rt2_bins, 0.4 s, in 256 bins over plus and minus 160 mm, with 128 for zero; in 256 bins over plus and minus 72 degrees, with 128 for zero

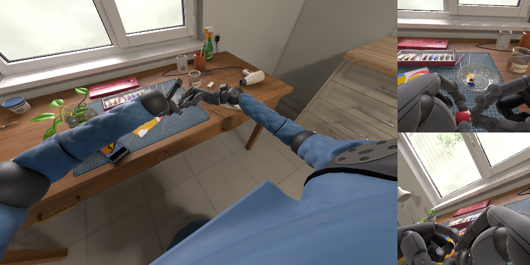R 595 -202 116, 2 93 -37, 99 4 14, 0, tips 18 40 123, 24 50 123, 6 58 125, -14 43 56. L 599 -178 94, 7 -59 -81, -96 -26 11, 4, tips 18 -31 107, 25 -59 108, 6 -45 64, -14 -43 56. Camera 175 -40 478, 54 -32 -78, -50 -86 0

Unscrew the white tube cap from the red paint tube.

0 128 127 127 122 80 149 255 128 128 128 129 129 128 128 127 128 128 128 128 126 128 128 127 148 119 255 128 128 128 128 128 128 128 128 128 128 128 128
